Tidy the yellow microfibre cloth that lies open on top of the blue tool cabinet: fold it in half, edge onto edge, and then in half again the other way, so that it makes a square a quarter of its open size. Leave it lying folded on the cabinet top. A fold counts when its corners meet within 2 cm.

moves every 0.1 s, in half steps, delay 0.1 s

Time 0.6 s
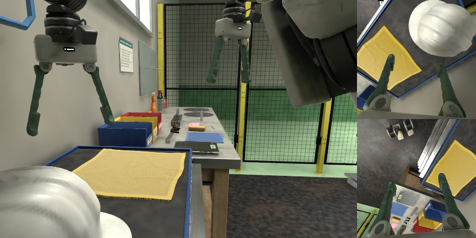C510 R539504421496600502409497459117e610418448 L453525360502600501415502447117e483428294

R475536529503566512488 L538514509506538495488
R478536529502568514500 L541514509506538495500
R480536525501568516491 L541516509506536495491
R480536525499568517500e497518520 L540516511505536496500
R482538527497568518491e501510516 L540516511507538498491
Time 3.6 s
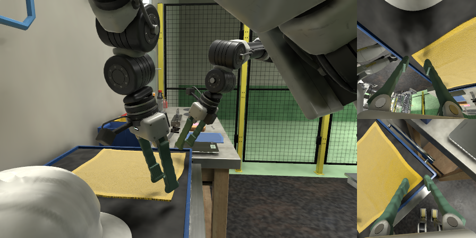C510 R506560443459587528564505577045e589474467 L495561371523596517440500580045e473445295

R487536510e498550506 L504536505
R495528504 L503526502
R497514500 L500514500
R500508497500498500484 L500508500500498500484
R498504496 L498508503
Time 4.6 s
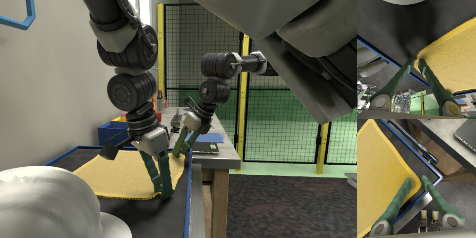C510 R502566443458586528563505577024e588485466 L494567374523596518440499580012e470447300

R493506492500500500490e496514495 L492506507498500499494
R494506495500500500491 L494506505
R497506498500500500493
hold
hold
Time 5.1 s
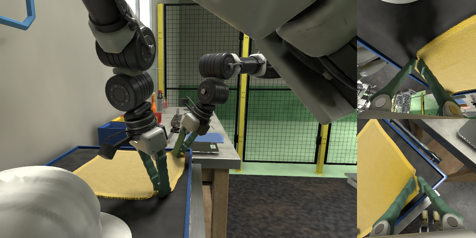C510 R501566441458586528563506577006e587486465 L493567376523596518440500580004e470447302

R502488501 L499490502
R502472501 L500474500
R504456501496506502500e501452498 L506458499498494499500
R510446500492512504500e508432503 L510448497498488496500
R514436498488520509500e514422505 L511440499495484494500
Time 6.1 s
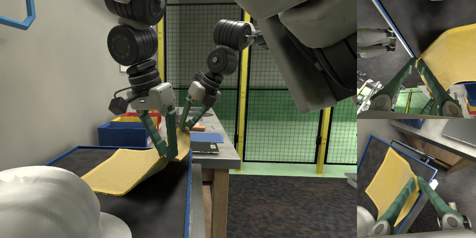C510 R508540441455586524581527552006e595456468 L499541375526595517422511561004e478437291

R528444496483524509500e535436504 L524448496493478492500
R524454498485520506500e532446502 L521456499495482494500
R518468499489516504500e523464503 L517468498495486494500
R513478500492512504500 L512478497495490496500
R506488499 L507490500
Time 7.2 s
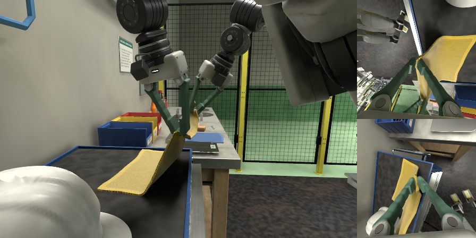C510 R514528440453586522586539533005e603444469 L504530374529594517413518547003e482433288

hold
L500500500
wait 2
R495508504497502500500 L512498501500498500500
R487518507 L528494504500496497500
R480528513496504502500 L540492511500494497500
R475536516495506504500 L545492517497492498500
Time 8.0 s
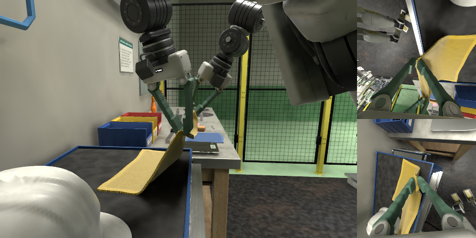C510 R512530441453586521586539532005e602447470 L508529375529594517413519545003e482432288

R476534514495506504500 L537494518497492498500
R481526511495508504500 L525498517498490496500
R490514507495508504500 L508502509498490496500
R497506500495506504500 L493506500498492496500
R500500500495504504500 L475514496498492496500
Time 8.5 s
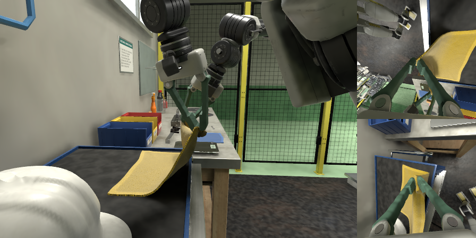C510 R507537444452586520587543524005e600452472 L515528379530594517410522537003e482430292

R500498500493506502500 L461520495498492499500
R500500500493506502500 L455522496498492499500
R500500500496504502500 L456520499498494499500
L466516499498496499500
R500498500499502502500 L474512500
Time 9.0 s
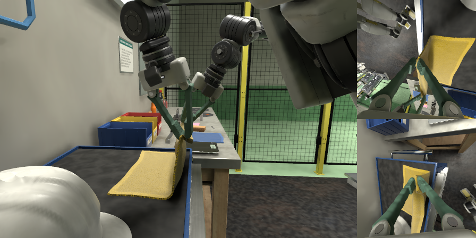C510 R507537444451585518587546518005e601453473 L504533378531593518408524531003e479434291

L484506501499498502500
L494502501
hold
hold
hold
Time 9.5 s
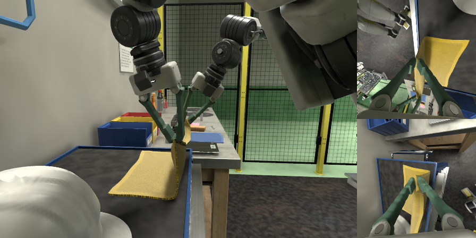C510 R507537444451585518587547517005e601453473 L502535378530594517408524530003e479435292

hold
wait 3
R492504501494506501500 L487504500498494499500
R480510500489514504500 L474510500496486495500
R469518501484522505500 L464520500493480492500
R463524502480528507500 L454528500490476493500
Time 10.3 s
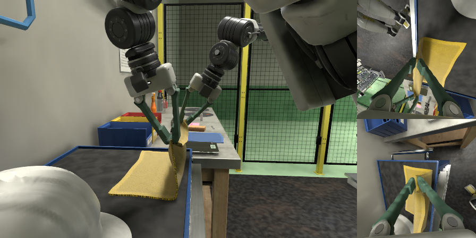C510 R504539444450585516587549505005e599457473 L497537378532593518406528521003e478436292

R460532502477532510500 L449534501490472493500
R458536503474534510500e484540498 L448538502490470490500
R459538501471534511500 L449542501489468489500
R459540501471534511500 L449546501487468490500
R462544501473534509500 L453548502489468491500
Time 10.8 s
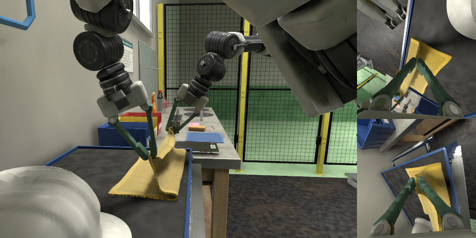C510 R492549445447584511578553466005e595469473 L483548378536592517408538491003e473442297

R464544500473534509500 L456548501489468491500
R467542500474532508500 L460546499489470491500
R470538500477528507500 L463544499489474491500
R473536499484520505500 L467542500491482495500
R477534500490510503500 L472538501496490499500
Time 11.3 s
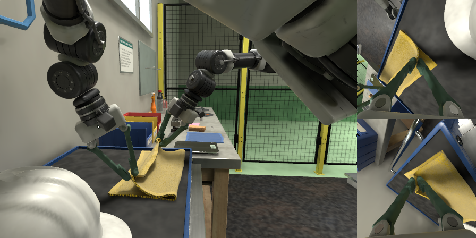C510 R484560445445583507561546435005e591483471 L473560379539591517417542464003e469450304

R483528499496504502500 L479530501
R487520500 L484524501
R493512500 L491514498
R497504500500500500495
hold
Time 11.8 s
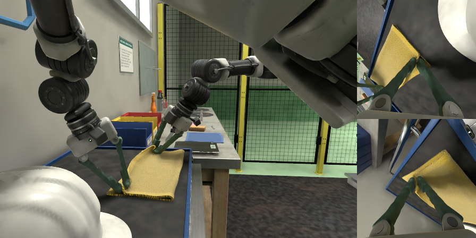C510 R481564445445583507559545434005e590486469 L469565379538591517417542463003e467452306

hold
R500502500 L499500502
hold
hold
hold
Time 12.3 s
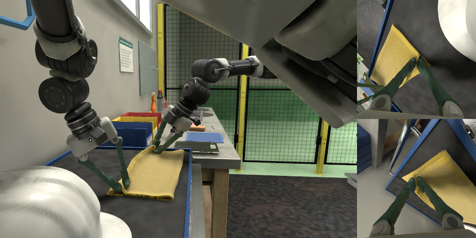C510 R481565445444583507560545434004e590486469 L469565379538591517417542463003e467452306

L500502500
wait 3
R498498503500500500511 L498498499500500500511
R495496504500500500518 L497494498500500500519
R492494507 L494494498
R490494510500500500514 L491494495500500500515
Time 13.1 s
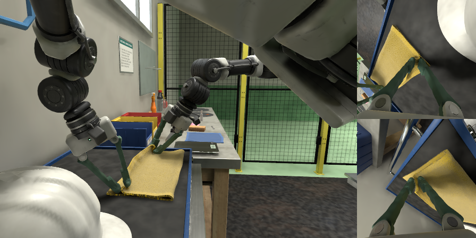C510 R480563446444583507560545434021e590486469 L468564378538591517417542463021e467452305

R482498517 L485496491
R473500525 L478496486
R471496528 L475494486
R474490528e490508487 L477490490
R488482516 L489474511
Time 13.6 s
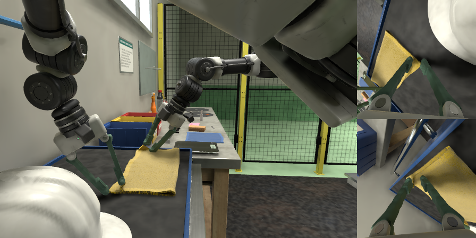C510 R473562452445583507560545434024e587486465 L463563375538591518417542463024e468451304

R508476503503498500508 L501458538502502501509
R520462497517480498500 L510450569512514501500
R529464495532462492518 L514458587523526503520
R532468492540452488500 L513466598529532505500
R536472490541448486509 L510474601531532506512
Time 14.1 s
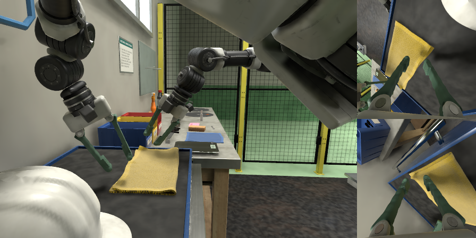C510 R479554451447584510575552460042e588477466 L465552394540589524412544483044e469448313

R541478489541448486500 L512482603532532507500
R546484490539448485507 L515486605534532508509
R547488488538448484500 L514490607534532508500
R547494488538448484500e505482504 L512496605533530510500
R545500487537448481500e504488501 L512502605534530511500
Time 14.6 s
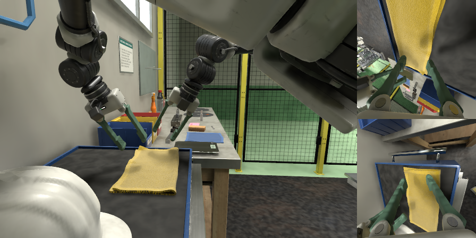C510 R491549448452586517587544521056e591467467 L469548422543583536410537523061e468451328

R544506489537448481500 L511506607536528512500
R544512489536448480500e502480494 L510514601535526514500
R541516489533452480500e498498496 L509518596532526514500
R529520492524466486500e494512498 L507522576524518511500
R516520495512480491500e496508499 L505524552515508507500e496540525
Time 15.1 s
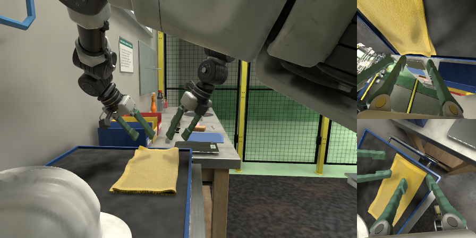C510 R502553445457587524572517567056e591465467 L472552448545576547417516553061e469460344

R507510498505490496500 L499514527509502505500e494534505
L500512503
R498494499
hold
hold
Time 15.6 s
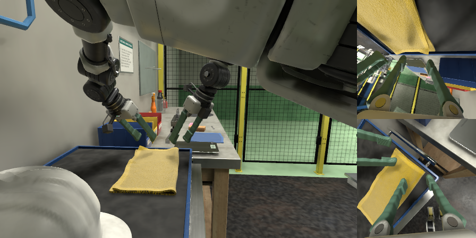C510 R503554445457587524569514571056e591465467 L472554452544575550417513554061e468465344

hold
hold
R497500500 L498502499
hold
hold
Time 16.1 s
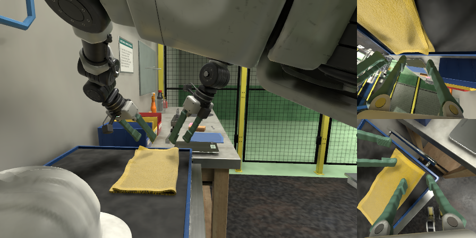C510 R503554445457587524569514571056e591465467 L472554452544575550417513554061e468465344

hold
R490506510502500501497e496518502 L488508506501498498497e499500502
R477514520503500502496e493530502 L480516510501496498500e497524508
R473528522e493542502 L479530511501494498500
R475536519502500504500e495548506 L480536510503492500500
R486540512e497550508 L489538504
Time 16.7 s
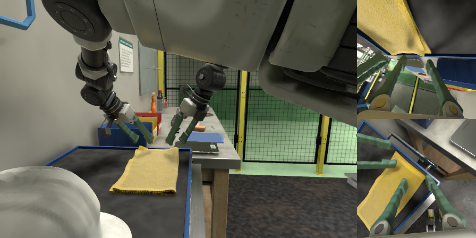C510 R498558449457586525569514571052e590473467 L468559453543574552415513551058e467471346

R495530506e496538502 L497526500500498500500
R499518502e499522502 L499514502
R500516500 L500514500
R500512500 L501512498
R497508500500500500490 L503506500500500500480
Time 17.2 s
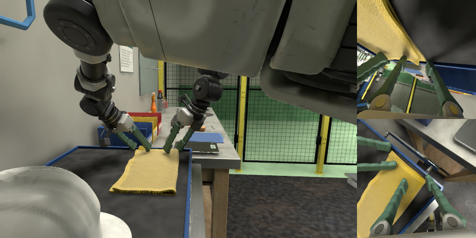C510 R497564450455586526569514571052e589479468 L468564454542574553414513550058e467474347

R495508496500500500490 L507506498
R490510493498500499490e493516492 L512508494
R491508495498500499490e497526498
R492506497499500502490e501534506 L506506495e500510500
Re505536509
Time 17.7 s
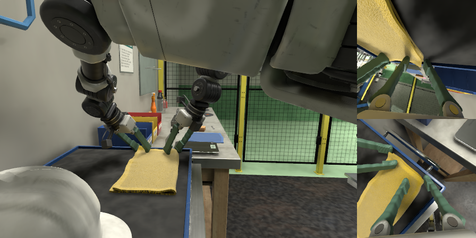C510 R496565449457586527569513571043e588483467 L469565453541574553414512550038e466474345

R494506498499500502490e504532505 L504504498498500499490
R492506494499500502490 L509506495498500499490
R490506490499500502490 L513506493500500497490
R489506489499500502490 L513508490500500497490
R487506490499498502490 L515508491498502499490
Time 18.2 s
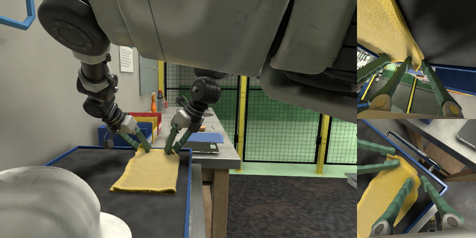C510 R495566447456586527569514571020e587487465 L471565452542573553414513550025e466474343

R492506494500498500492 L510508493499500502490
R495506496500500500493 L508508496500500500491
R497506498500500500495 L501508498500500500495
L498508499
hold
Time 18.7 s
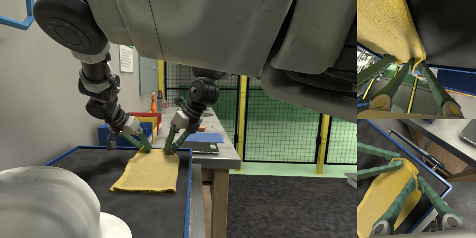C510 R493566446455585526569514571006e587488465 L473565451542573553415513550006e466473342

hold
R500494497 L496492495
R499480494 L497476490
R499464489501498498500 L497456485500502503500
R501452483500494497500 L500444477502508507500
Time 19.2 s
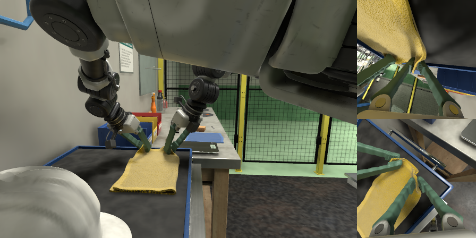C510 R493563445455586526569514571006e586485464 L473562449542574553414513550006e465470339

R500450477500484497500e501454498 L503440470507518513500
R498454473498476496500e510448507 L504444465511526521500
R498458470498470496500e509446505 L503450460510530526500
R497462465498468496500e510446503 L501454456510532526500
R498468460497470498500 L501458450510534526500
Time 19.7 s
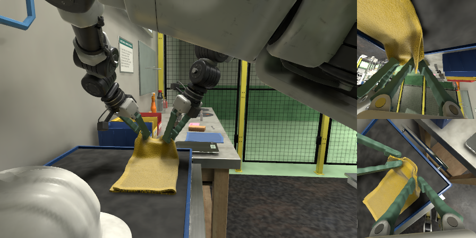C510 R492551438454587517554513583005e588471464 L473547440539577551426494567006e467456329

R498474453497470498500 L502462446510534526500
R498480450498468499500 L501466443510534526500
R498486450497468500500 L501474443509534525500
R499490456497472500500 L502480446509530522500
R499492462497476500500 L501486453507526518500
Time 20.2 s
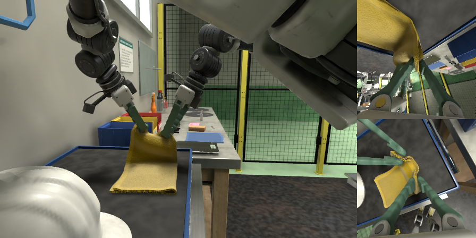C510 R492545425452588501528514595005e588469464 L474538425536580547454471584006e470445317

R499492469499482502500 L498490463505520514500
R499496479499488502500 L500494474503516510500
R500498490500494500500 L500496487501508506500
hold
hold
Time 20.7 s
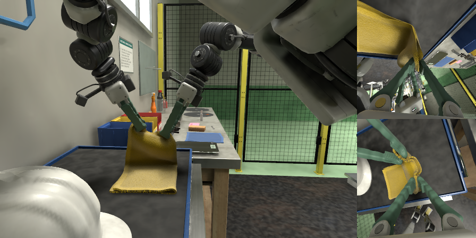C510 R491543419452587495517515598005e588468464 L474536417534582546469464588006e472442313

hold
R500502493500492500500 L499502489502508507500
R501502483499484502500 L500508477505518514500
R501504473498476503500 L500514467507526518500
R500506467498472503500 L499524462507532520500
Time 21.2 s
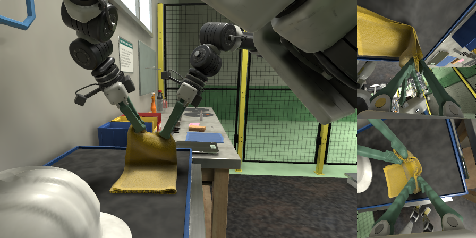C510 R491543417452587491509515598005e589469465 L474537414533583545479461589006e472440310

R500514464499468504500 L499530459509536525500
R501520463498464506500 L500534454508538526500
R501524463497464508500 L499538456508540526500
R503526467497464508500 L499538459508542526500
R503528470497464510500 L499540459508542526500
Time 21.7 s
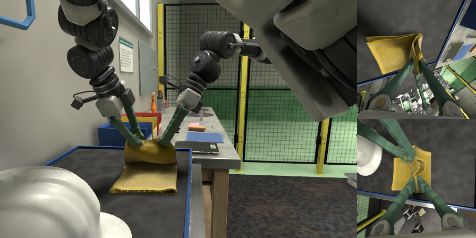C510 R491548407452584475478516596004e589475467 L474546403529587541520453586006e474439307

R502528468499464512500 L497540458508542526500
R502528468499466512500 L497538458506542525500
R503524470497468510500 L498536460504538521500
R504522472497476508500 L497534465502530517500
R502520474498484506500 L499530469501520511500
